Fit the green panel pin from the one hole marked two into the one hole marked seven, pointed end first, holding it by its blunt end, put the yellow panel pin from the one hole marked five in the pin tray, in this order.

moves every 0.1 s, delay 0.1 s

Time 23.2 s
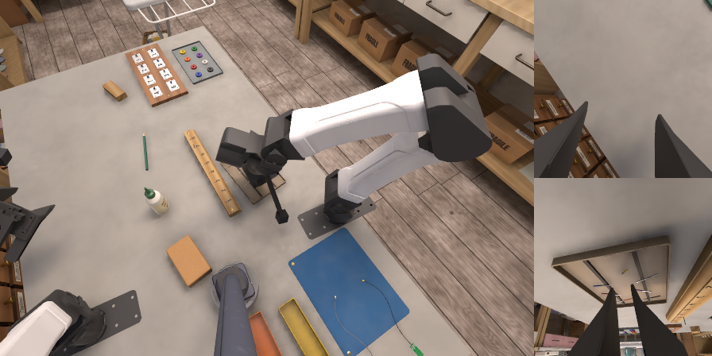C561 R493652334475582551415506448018 L378628309485584553585538463075

R502486500497499499500
R504472499494498498507
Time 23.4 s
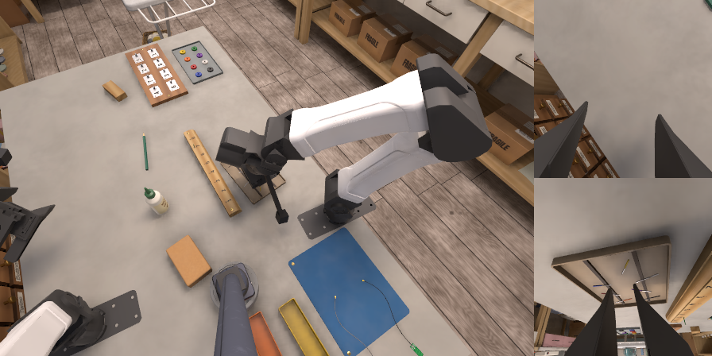C561 R493651334475582551415506448023 L378628309485584553585538463075

R507460497489496496500
R511455494485495493500
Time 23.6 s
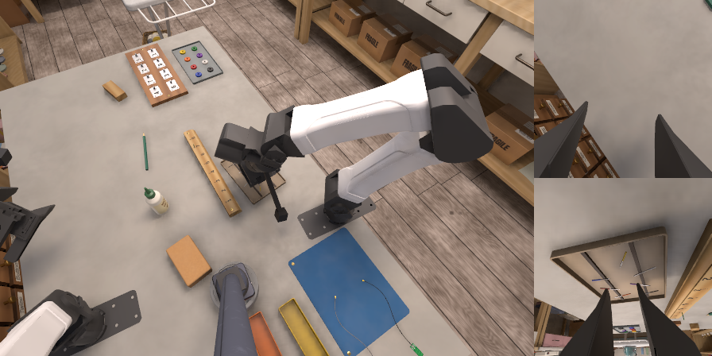C561 R492648335474582551414504449030 L378628309485584553585538463075

R515458491484494491500
R517466489485493490500
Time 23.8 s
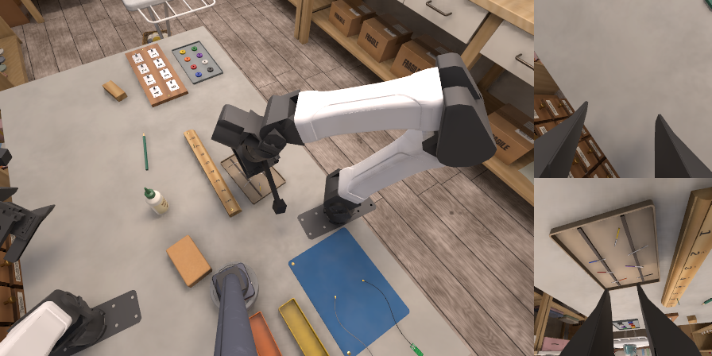C561 R490640336472584547414500449030 L378628309485584553585538463075

R517479489
hold
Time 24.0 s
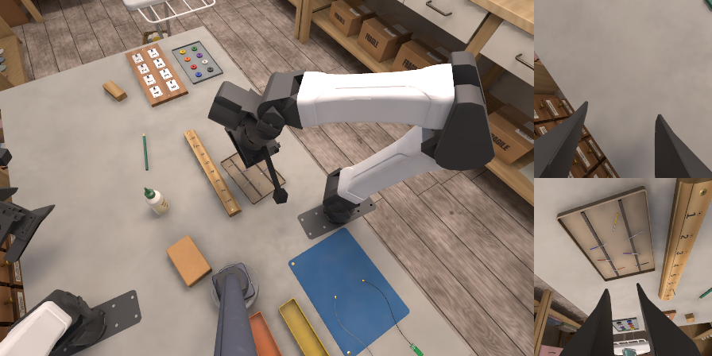C561 R491633336473587542415498447030 L378628309485584553585538463075

hold
hold
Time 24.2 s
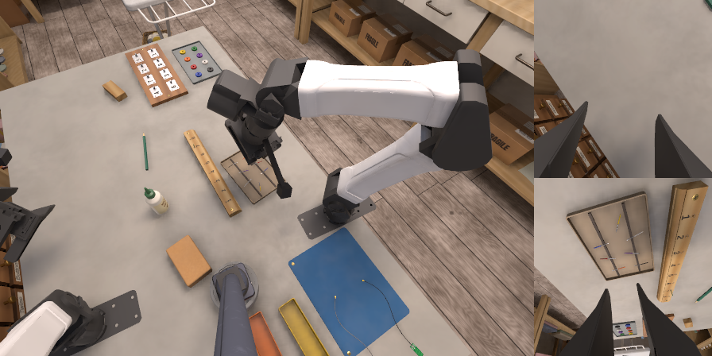C561 R493631335475589537416499445030 L378628309485584553585538463075

hold
hold
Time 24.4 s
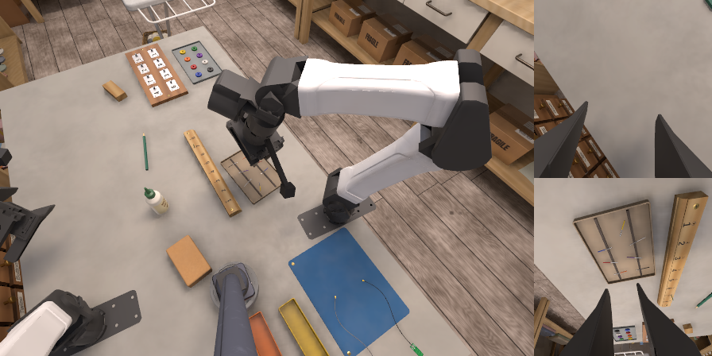C561 R494631334476590536417500444030 L378628309485584553585538463075

hold
hold
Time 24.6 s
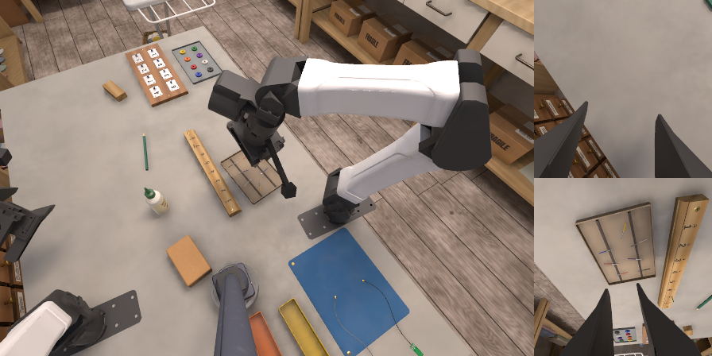C561 R494631334477591535417500444030 L378628309485584553585538463075

hold
hold
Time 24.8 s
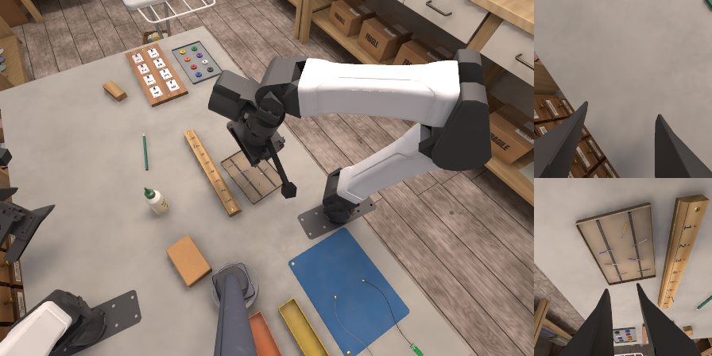C561 R494631334477591535417501444030 L378628309485584553585538463075

hold
hold
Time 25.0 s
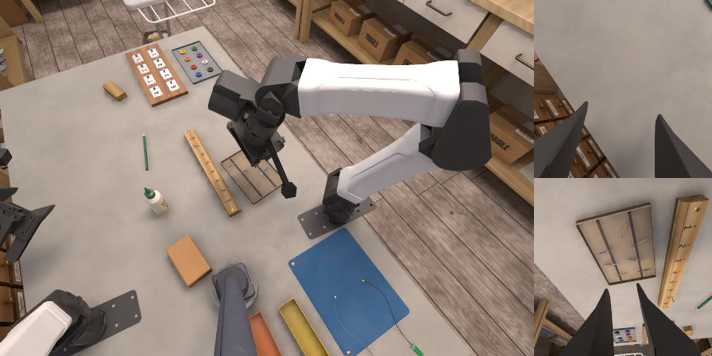C561 R494631334477591535417501444030 L378628309485584553585538463075

hold
hold
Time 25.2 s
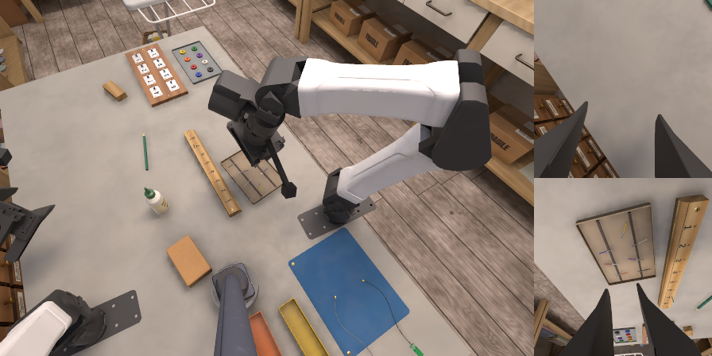C561 R494631334477591535417501444030 L378628309485584553585538463075

done
